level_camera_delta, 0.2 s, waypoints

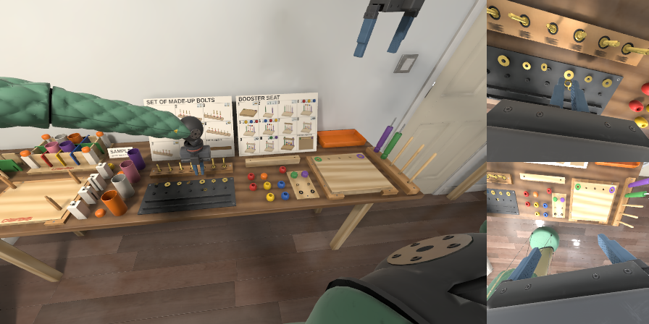R 332 94 531, 0 100 0, 92 0 40, 110. L -185 550 563, 0 100 0, 99 1 11, 14. Base. Camera 619, 0 66 75, 100 0 0

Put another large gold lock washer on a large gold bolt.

R500501501500500500500 L534483546500500500486 B500500500
